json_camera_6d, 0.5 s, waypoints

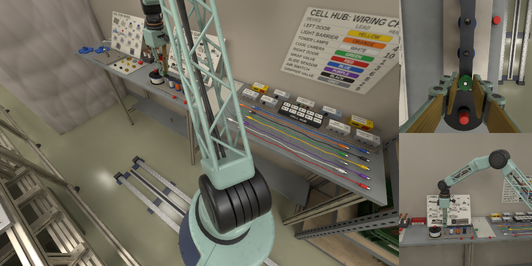R -233 -406 975, 0 63 77, -66 58 -48, 27. Base. Camera 612, 0 -63 -77
{"arm": {"position": [-0.233, -0.406, 0.975], "rotation": [0.753, 0.510, -0.416, -0.658, 0.583, -0.477], "gripper": 0.027}, "base": [0.000, 0.000, 0.000]}

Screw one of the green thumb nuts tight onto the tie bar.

{"arm": {"position": [-0.233, -0.406, 0.975], "rotation": [0.750, 0.512, -0.419, -0.662, 0.580, -0.475], "gripper": 0.045}, "base": [0.000, 0.000, 0.000]}
